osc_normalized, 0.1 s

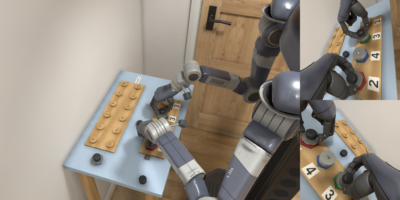R 442 -61 60, -1 0 -100, 95 32 -1, 32, tips 15 24 124, 24 70 126, 6 70 125, -10 41 60, -22 40 54. L 443 107 54, 0 0 -100, -60 80 0, 32, tips 14 -24 125, 24 -71 126, 6 -70 126, -10 -42 58, -22 -41 52. Base. Camera 257 710 935, 21 -67 -72, -95 -30 0

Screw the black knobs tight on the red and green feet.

[0.001, 0.000, -0.004, -0.006, -0.001, 0.296, 0.35, 0.000, 0.000, 0.000, 0.000, 0.000, 0.000, 0.000, 0.000, 0.000, 0.000, 0.000, 0.000, 0.000, 0.000, 0.000, -0.002, 0.003, 0.003, -0.002, 0.000, 0.297, 0.34, 0.000, 0.000, 0.000, 0.000, 0.000, 0.000, 0.000, 0.000, 0.000, 0.000, 0.006, 0.008, 0.000, 0.000, 0.014, 0.000, 0.000, 0.000]
